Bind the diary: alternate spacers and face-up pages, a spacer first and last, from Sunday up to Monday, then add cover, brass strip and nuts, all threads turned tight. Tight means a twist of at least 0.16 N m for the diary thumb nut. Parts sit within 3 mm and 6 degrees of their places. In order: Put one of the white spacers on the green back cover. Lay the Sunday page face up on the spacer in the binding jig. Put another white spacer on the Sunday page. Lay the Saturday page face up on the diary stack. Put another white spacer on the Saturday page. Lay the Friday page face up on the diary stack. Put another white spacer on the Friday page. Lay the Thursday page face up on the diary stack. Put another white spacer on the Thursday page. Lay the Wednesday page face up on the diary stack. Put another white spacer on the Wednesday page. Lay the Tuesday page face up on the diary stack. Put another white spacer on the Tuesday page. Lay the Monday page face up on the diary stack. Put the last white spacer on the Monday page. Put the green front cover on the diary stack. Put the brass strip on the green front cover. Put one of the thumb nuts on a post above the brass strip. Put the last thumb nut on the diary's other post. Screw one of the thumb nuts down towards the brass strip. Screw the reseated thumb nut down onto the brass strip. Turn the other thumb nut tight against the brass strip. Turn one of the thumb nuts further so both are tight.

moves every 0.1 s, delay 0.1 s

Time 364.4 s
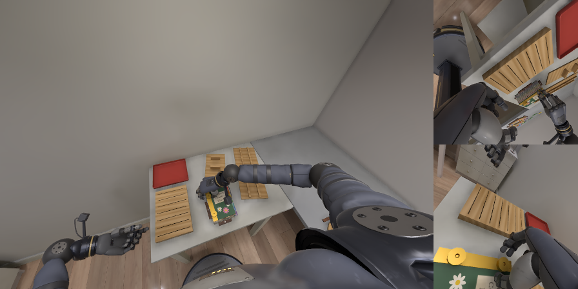C547 R491674324500600500400500502036t514521624i524572625m506573625r490541563l479539556e589601309 L431654285593483531484401494019t515477624i515429625m507457574r490460566l479461559e415625195

Rr500500502
Rl500500502
hold
R500499500l501500501
R500491500
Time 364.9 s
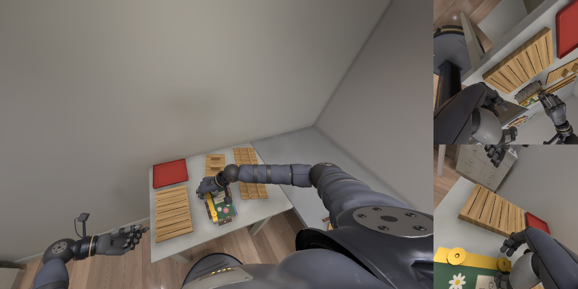C547 R491674324500600500400500502036t514521624i524572625m506573625r490540566l478540559e589601309 L431654285593483531484401494019t515477624i515429625m507457574r490460566l479461559e415625195

R500484500500498500500
R500487500500486500500l500500501
R501495500500472499500
R501499501500462499500
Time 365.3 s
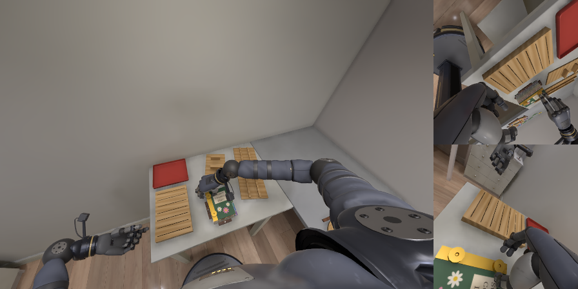C547 R491669325500600500401500488036t514521624i524572625m506573625r490540566l479539559e589599312 L431654285593483531484401494019t515477624i515429625m507457574r490460566l479461559e415625196

R500500501499457500500
R499499501499456501500
R499499501499456501500
R500499501500456500500
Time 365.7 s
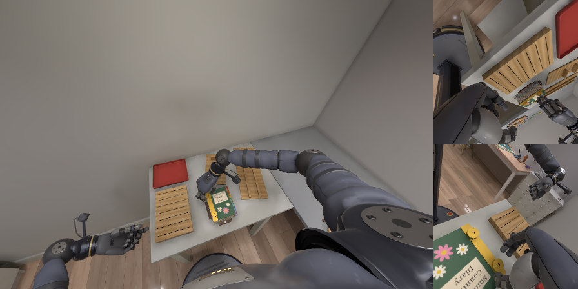C547 R491669325500600500426500433036t514521624i524572625m506573625r490540566l479539560e579596318 L431654285593483531484401494019t515477624i515429625m507457574r490460566l479461559e415625195

R500500500500459500500
R500500501500468500500
R500500500500478499500e478495506
R501500500500488499500
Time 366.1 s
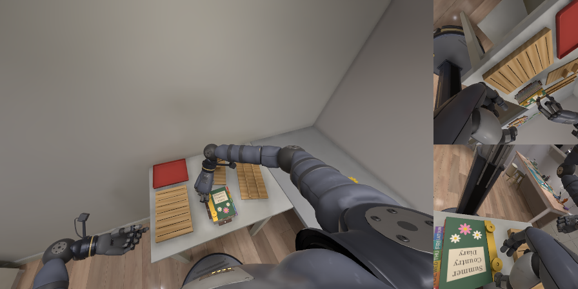C547 R491669325500600500471500404036t514521624i524572625m506573625r490540566l479539560e564596322 L431654285593483531484402494019t515477624i515429625m507457574r490460566l479461559e416625195

hold
hold
R500500500
R500501500
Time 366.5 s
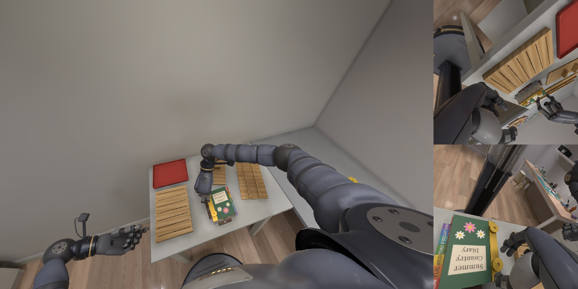C547 R491669325501600500478500403036t514521624i524572625m506573625r490540566l479539560e561595323 L431654285593483531484401494019t515477624i515429625m507457574r490460566l479461559e415625195

R500505500
R500509499
R500511499
R500511500
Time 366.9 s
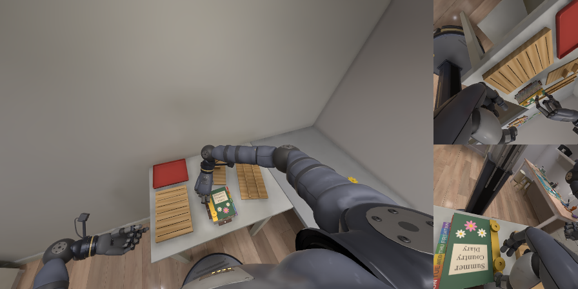C547 R491672325501600500477500403036t514521624i524572625m506573625r490540566l479539560e560596323 L431654285593483531484401494019t515477624i515429625m507457574r490460566l479461559e416625195

R500507500
Rt501503500i500496500m500496500
Rt501504500m500495500
Ri500496500m500495500
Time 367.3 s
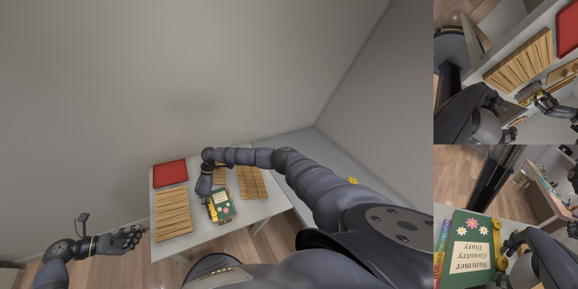C547 R491674325501600500477500403033t515522624i524570625m506570625r490540566l479539560e559597322 L431654285593483531484401494019t515477624i515429625m507457574r490460566l479461559e416625195

Rt500503501i500496500m500495500
Rt500503501i500496500m500495500
Rt500504500i500495500m500495500
Rt500506500i500495500m500495500
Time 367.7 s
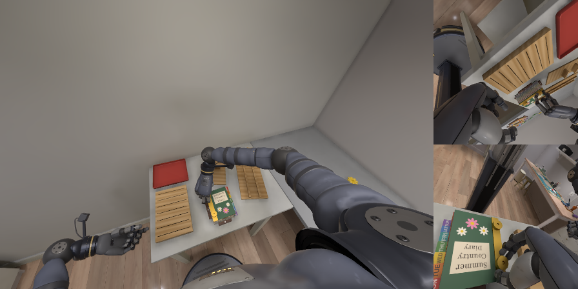C547 R491674325501600500477500403023t515526625i524565625m506564625r490540566l479539560e559597322 L431654285593483531484401494019t515477624i515429625m507457574r490460566l479461559e415625195

Rt500501500i500495500m500495500
Rt500506498i500498499m500497498
Rt502520494i499492497m500492496r500500498l500500498
Rt503532488i498487495m500487493r500500497
Rt504534486i497485494m499485492r500500497l501500497
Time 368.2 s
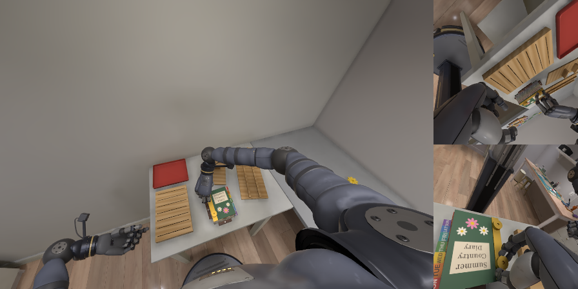C547 R491674325501600500477500403018t515528624i524561625m506561625r490540565l478540559e559597322 L431654285593483531484401494019t515477624i515429625m507457574r490460566l479461559e416625195

R500500499500502500500i497484494m499483492r500500497
R500500499501513500500t504530488i497485494m499485493r500500497l501501498
R500499499501524500500t504525491i498487496m499488495r500500497l501500498
R501499499500530501500t505529489i497486495m499486494r500500497l500500498e529502494
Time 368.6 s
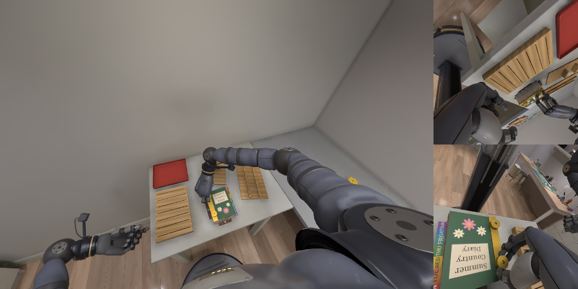C547 R491674325501600500465501406016t514529624i524561625m506561625r490540561l479540556e562597322 L431654285593483531484402494019t515477624i515429625m507457574r490460566l479461559e416625195

R500500499500531501500t506532487i497485494m499485493l500500498
R500500499500531500500t506533486i497484494m500484492r500501497l500500498
R500500498500532500500l500501498
R500500498500532500500l500501498
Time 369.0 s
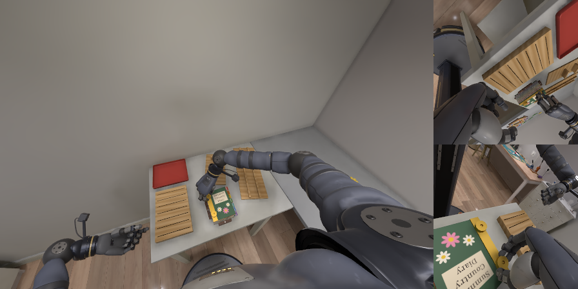C547 R491674325501600500428501431016t514529624i524561625m507561625r490541558l479540553e573598318 L431654285593483531484401494019t515477624i515429625m507457574r490460566l479461559e415625195

R500500498500531500500t507534486m498484492r500501499e524497492
R500500498500531500500
R500499497501529501500
R500499497500518501500t508534485r499501499l500501499
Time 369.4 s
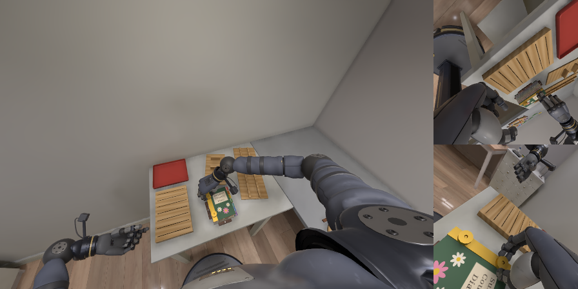C547 R491675325501600500404501471016t513529624i524560625m507561625r490542557l478541551e583598315 L431654285593483531484401494019t515477624i515429625m507457574r490460566l479461559e415625195

R499500497500507500500
hold
hold
R500500498t509534486r500501500
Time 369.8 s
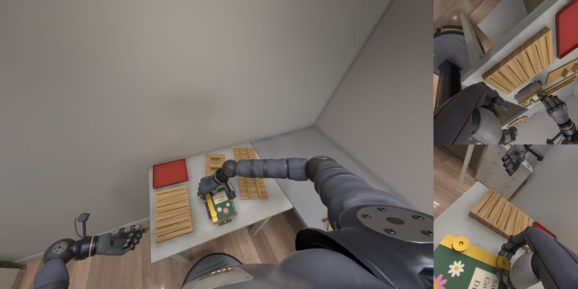C547 R491674325500600500402500482016t513529624i524561625m507561625r490542556l478542551e586598313 L431654285593483531484401494019t515477624i515429625m507457574r490460566l479461559e415625195

Rt506523492i498490496m499489495
Rt501506499i500497499m500497499r500499500
Rt499499500i500501500m500501500r500499500
Rt499498500i500502500m500502500
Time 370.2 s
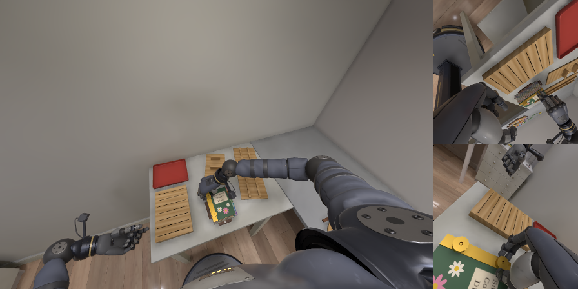C547 R491674325500600500402500482019t513527625i524561625m507561625r490542556l478542551e586598313 L431654285593483531484401494019t515477624i515429625m507457574r490460566l479461559e415625195

Rt500498499i500504500m500503500
Rt501497499i500506500m500506500r500500501l500500501
Rt502494499i500509500m500509499r500499504l500498504
Rt502495500m500507500r500499503l501497504
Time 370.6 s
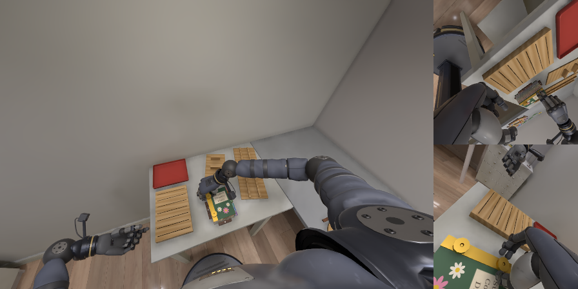C547 R491674324500600500402500481028t513524624i524567625m507567625r490542557l478542551e586598313 L431654285593483531484401494019t515477624i515429625m507457574r490460566l479461559e415625195

Rt501498500r500499506l501499503
Rm499501500
Rr500500504l500500502
Rr500500502
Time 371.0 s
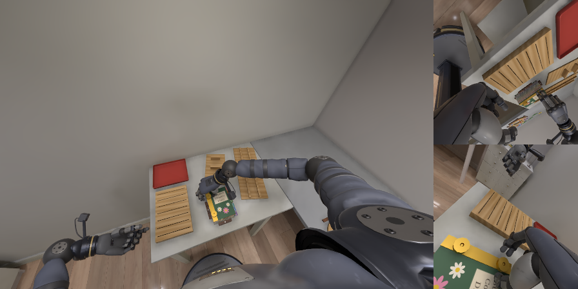C547 R491674324501600500402500481036t514520624i524572625m506572625r490540563l478540555e586598313 L431654285593483531484401494019t515477624i515429625m507457574r490460566l479461559e415625195

Rr500500502l500500502
Rr500500502
Rl501500502
R500498500
R500492500
R500487500500497500500l500500501
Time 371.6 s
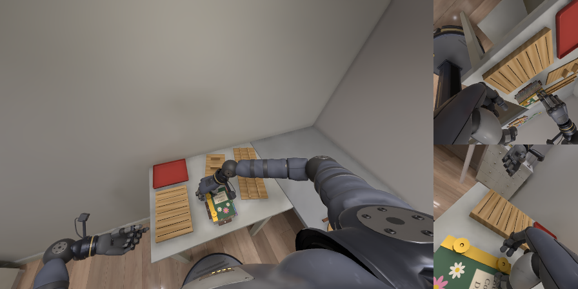C547 R491674324501600500402501481036t514521624i524572625m506572625r490540566l479540559e586598313 L431654285593483531484401494019t515477624i515429625m507457574r490460566l479461559e415625195

R501489500500490500500
R501493500500481500500
R500497501500472500500
R499499501499465500500
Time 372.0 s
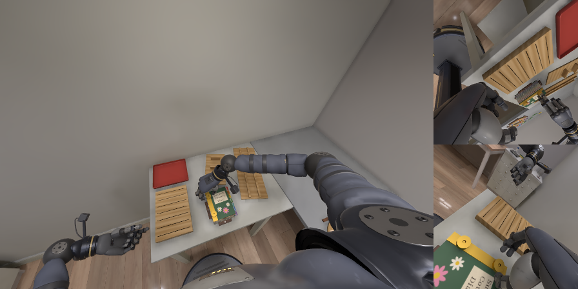C547 R491670324500600501407501462036t514521624i524572625m506572625r490540566l478540559e585596316 L431654285593483531484401494019t515477624i515429625m507457574r490460566l479461559e415625195

R499499501499463500500
R499499501500463500500
R500500500500465500500
R500500500500469500500
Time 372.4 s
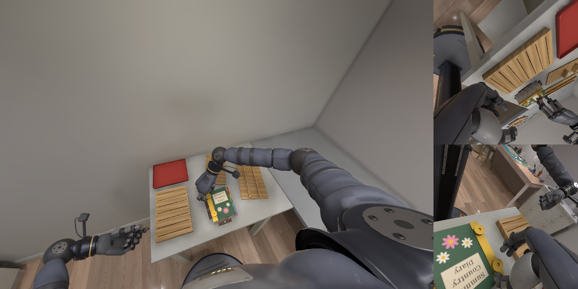C547 R491669325500600500440500420036t514521624i524572625m506572625r490540566l478540559e574596320 L431654285593483531484401494019t515477624i515429625m507457574r490460566l479461559e416625195

R500500500500477500500e478495508
R500499501500485500500
hold
hold
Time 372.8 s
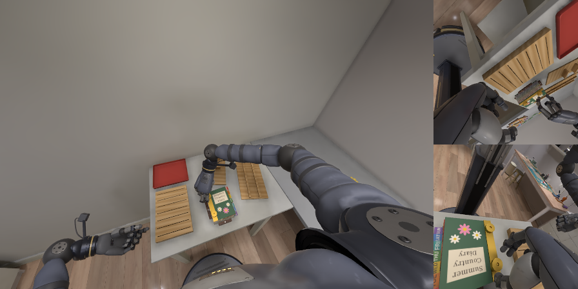C547 R491669325500600500467500406036t514521624i524572625m506572625r490540566l478540559e565594323 L431654285593483531484402494019t515477624i515429625m507457574r490460566l479461559e416625195

R501505499500500500500
R500510499
R500512500
R500511500
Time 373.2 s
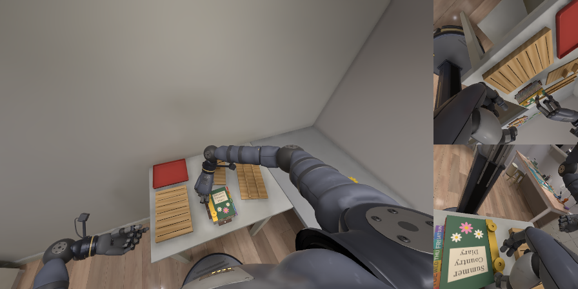C547 R491672325500600500467500406036t514521624i524572625m506572625r490540566l478540559e563595323 L431654285593483531484401494019t515477624i515429625m507457574r490460566l479461559e415625195

R500507500
Rt501503500i500497500m500496500
R500500500i500496500
Rt500504500i500496500m500496500
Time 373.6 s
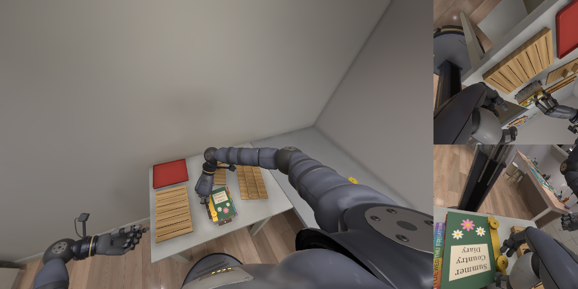C547 R491674325500600500467500406033t515522624i524570625m506570625r490540566l478540559e562597322 L431654285593483531484401494019t515477624i515429625m507457574r490460566l479461559e415625195

Ri500496500m500496500
Rt500503500i500496500m500496500
Ri500496500m500496500
Rt500503500i500496500m500496500
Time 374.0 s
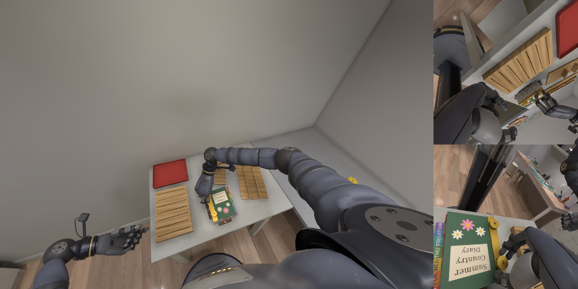C547 R491674325500600500467500406024t515526624i524565625m506565625r490540566l478540559e562597322 L431654285593483531484401494019t515477624i515429625m507457574r490460566l479461559e416625195

Ri500496500m500496500
Rt500503500i500495500m500496500
Rt500498500i499501500m500495500
Rt501511498i498495498m500496498r500500499l501500499
Rt502524493i498489496m500491495r500500497l500500497
R500500500500502500500t503525492i498488496m500490495l501500497
R500500500500513500500t502521492m499491495r500500497
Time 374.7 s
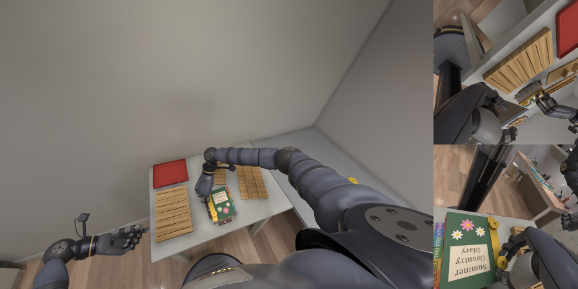C547 R491674325500600500467500406017t515529624i524562625m506560625r490540565l479540558e562597322 L431654285593483531484401494019t515477624i515429625m507457574r490460566l479461559e416625195

R501500499500524500500t503522492i498487496m499489495r500500497l501501498
R501499499500530500500t503524492i498486496l500500498
R500500499500531500500t505527490i498485495m500487494r500500497l500500498
R500500499500531500500t508531488i497485494m499485493l500500498e527499493
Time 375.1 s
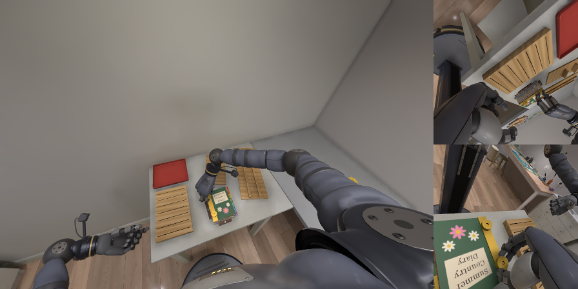C547 R491674325500600500441500419016t512529624i524560625m506560625r490540561l479540555e570598320 L431654285593483531484401494019t515477624i515429625m507457574r490460566l479461559e415625195

R500500499501531500500t509532487i497485494m499484492r500501497l500501498
R499500499501531500500t510532487l500501498
R500500499500531500500m499485493r500501498l500501498
R500500498500531501500
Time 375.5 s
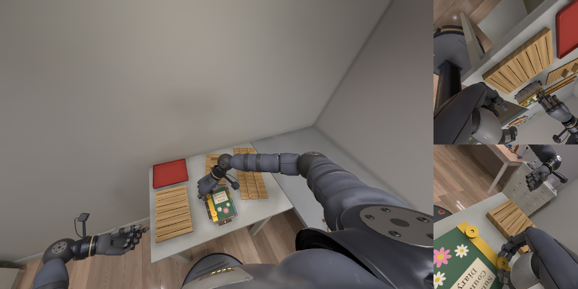C547 R491674325501600500411501454016t511529624i524559625m507560625r490541558l478541552e581597316 L431654285593483531484401494019t515477624i515429625m507457574r490460566l479461559e415625195

R500500498500529501500
R500499498500519500500t511533486r499501499
hold
hold
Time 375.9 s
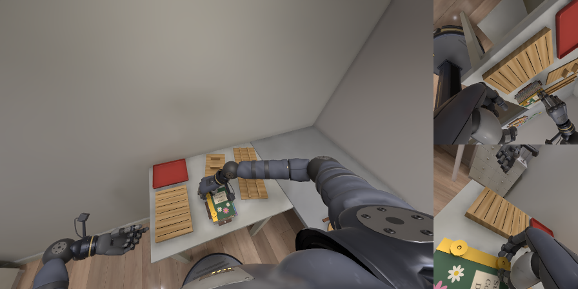C547 R491674325500600500400500491015t511529623i524560625m506560625r490542557l478541551e587598313 L431654285593483531484401494019t515477624i515429625m507457574r490460566l479461559e415625195

hold
Rt506517495i499492497m500492496
Rt499500500i500499500m500500501
Rt500499500i500501500m500501500
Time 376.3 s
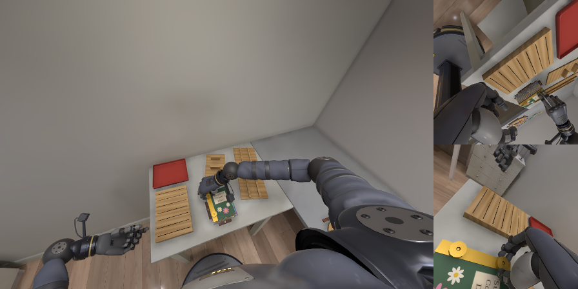C547 R491674325500600500400500492016t511529624i524560625m506560625r490542556l478541551e587598312 L431654285593483531484401494019t515477624i515429625m507457574r490460566l479461559e415625195

Rt500498500i499503500m500502500
Rt501497500i500504500m500503499
R500500499t502494500i500509500m500509500r500500502l500499501
Rt504493500i500509500m500510500r500499504l501497503
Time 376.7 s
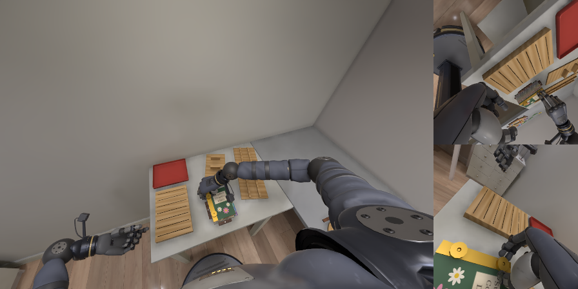C547 R491674324500600500400500492023t510525624i524563625m506563625r490542556l478541551e587598313 L431654285593483531484401494019t515477624i515429625m507457574r490460566l479461559e415625195

Rt504497500m500507500l501498505
Rm500502500r500499506l500499503
Rl500500502
Rr500499504l501500502
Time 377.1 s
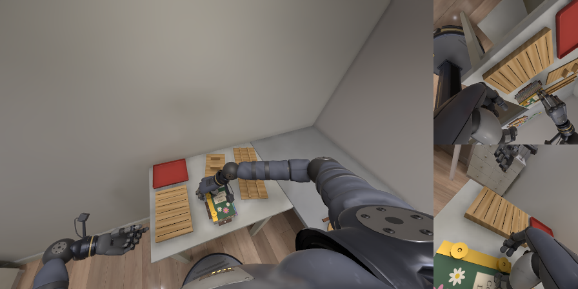C547 R491674324500600500400500491037t514520624i524572625m506572625r490541562l478539555e587598313 L431654285593483531484401494019t515477624i515429625m507457574r490460566l479461559e415625195

Rr500500502l501500502
hold
Rr500500501l500500502
hold
R500496500
R500490500
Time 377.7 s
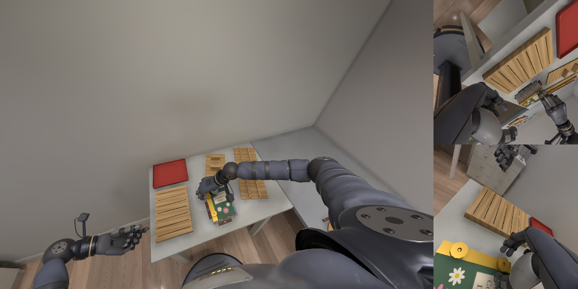C547 R491674324500600500400500491036t515521624i524572625m506572625r490540566l478539559e587598313 L431654285593483531484401494019t515477624i515429625m507457574r490460566l479461559e415625195

R500487500500496500500
R500490500500487500500
R501495500500478500500
R500498501500469500500
